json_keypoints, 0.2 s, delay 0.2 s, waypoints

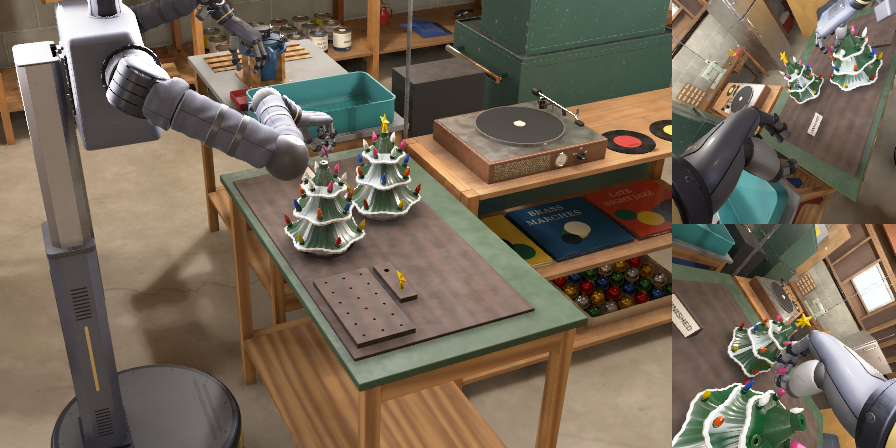R 537 -27 1040, 31 -14 -94, 90 37 24, 4, tips 14 37 124, 24 55 126, 6 57 125, -10 43 57, -22 41 52. L 440 319 1152, 0 0 -100, -82 58 -1, 34, tips 15 -22 124, 24 -71 125, 6 -71 125, -10 -40 66, -21 -39 59. Base. Camera -143 -1928 2037, 30 80 -52, 94 -35 -1
{"right": {"points": [499.3, -9.6, 1153.0, 526.4, -31.4, 1037.6, 547.5, -22.6, 1043.2], "thumb": [14.3, 37.2, 124.3], "index": [23.9, 54.7, 125.5], "middle": [6.0, 56.7, 124.9], "ring": [-10.0, 42.6, 56.7], "little": [-21.5, 41.1, 51.6]}, "left": {"points": [439.9, 319.7, 1272.1, 418.4, 335.0, 1152.0, 462.5, 303.9, 1152.3], "thumb": [14.7, -22.2, 124.4], "index": [24.1, -71.1, 125.1], "middle": [6.2, -71.2, 125.1], "ring": [-10.1, -40.4, 65.9], "little": [-21.1, -39.3, 59.3]}, "base": [0.0, 0.0, 0.000]}

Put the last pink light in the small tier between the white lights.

{"right": {"points": [506.9, -3.2, 1154.7, 534.9, -25.7, 1039.8, 552.8, -18.2, 1044.4], "thumb": [14.7, 44.4, 122.2], "index": [22.5, 51.4, 124.5], "middle": [5.9, 53.1, 123.2], "ring": [-10.1, 42.8, 56.5], "little": [-21.1, 41.1, 51.6]}, "left": {"points": [438.6, 318.6, 1272.2, 418.5, 334.7, 1152.0, 462.8, 303.9, 1152.6], "thumb": [14.8, -22.2, 124.4], "middle": [6.1, -71.0, 125.1], "ring": [-10.2, -40.7, 65.2], "little": [-21.3, -39.1, 58.9]}}
